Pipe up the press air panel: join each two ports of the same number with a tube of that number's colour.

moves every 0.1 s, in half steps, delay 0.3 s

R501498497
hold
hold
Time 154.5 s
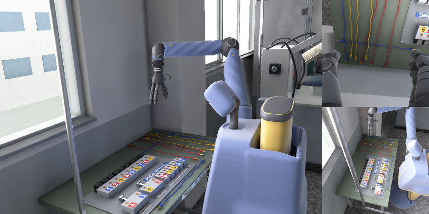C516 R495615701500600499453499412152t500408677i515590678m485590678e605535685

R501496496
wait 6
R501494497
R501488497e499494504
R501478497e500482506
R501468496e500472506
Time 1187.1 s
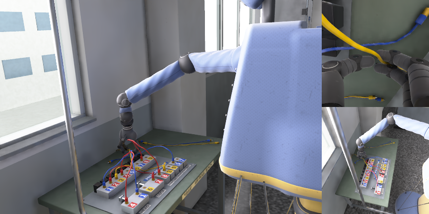C516 R443687653498598521406491533000t500488659i515507661m485506661e541552653

Rt500505500
Rt500501499m500498499
R500484500t500503497i500496498m500496498
R498466507500498500500t500505496i500494497m500494497
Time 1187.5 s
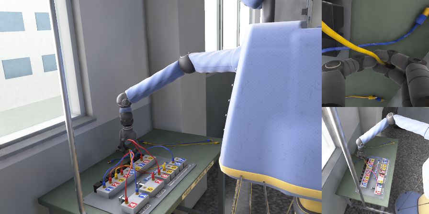C516 R443687653498598521406491533000t500492660i515505661m485505661e541552653

R497450516e503474503
R494440521500496500500
R491436532
R491440545502498499500
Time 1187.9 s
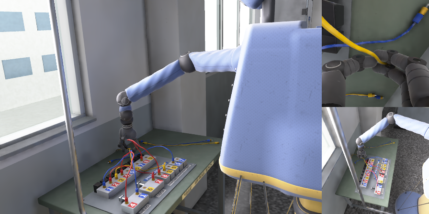C516 R443683654497598521406491533000t500492659i515504660m485504660e542548654

R489440554503498501500
R489442558504500501500e497474499
R496452560504504501500e495478497
R506462559503506501500
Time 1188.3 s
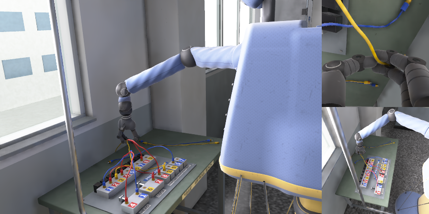C516 R441670663497598521405490530000t500492659i515503660m485503660e544541655

R516476552502508499500
R521490540502510499500
R516492524
R507494510
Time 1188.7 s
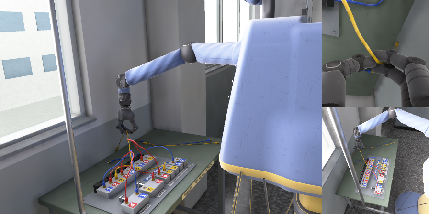C516 R441661676497597523406489533000t500493658i515502660m485502660e546537656

R501494502500502500500
R500494500
hold
hold
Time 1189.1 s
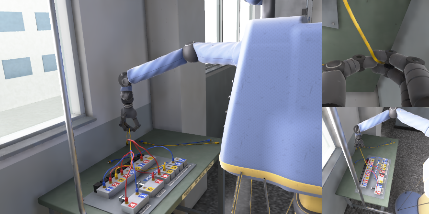C516 R443660681498597524407489536000t500493658i515501660m485502660e547537657

hold
R517494495500508500500
R535492485500516500500
R548494479498520501500
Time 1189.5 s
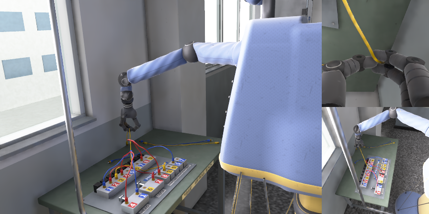C516 R443660681498597524408489537000t500493658i515501660m485502660e547537657

R549500474498522501500
R532514469500518500500
R513526469499512498500
R497534470499508498500
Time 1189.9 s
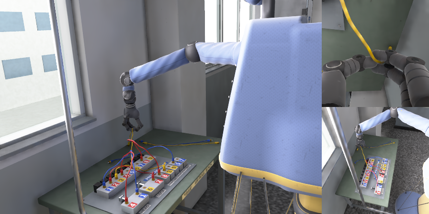C516 R451660678501597524413489547000t500493658i515501660m485502660e554538660

R490534476e475520487
R489530478
R489524478
R488524481
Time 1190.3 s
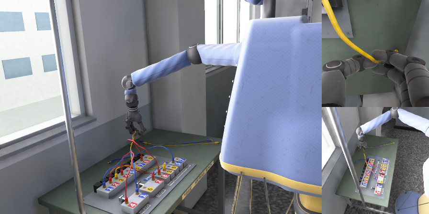C516 R453667672503597524417489555000t500493658i515502660m485502660e551542659

R488526481
R487524479
R486518483
R493510490
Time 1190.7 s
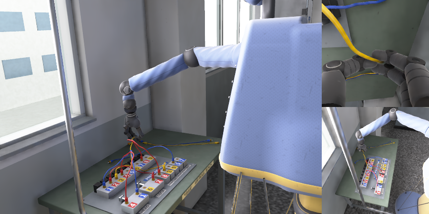C516 R451673668503597524417489555000t500493658i515502660m485502660e547546656

hold
hold
hold
hold
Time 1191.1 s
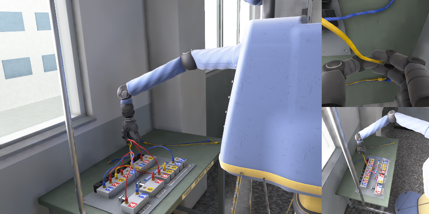C516 R448678666503597524417489555000t500493658i515502660m485502660e545548655

R505478509498512501500
R509460522498524501500
R511446530498530501500e503480501
R514442533496534501500
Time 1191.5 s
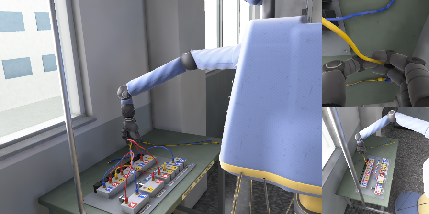C516 R448677666503597524418489556000t500493658i515502660m485502660e545547655

R508442533496538501500e491478497
R504452526496538501500
R497464516498538501500e466464483
R492474509498538501500
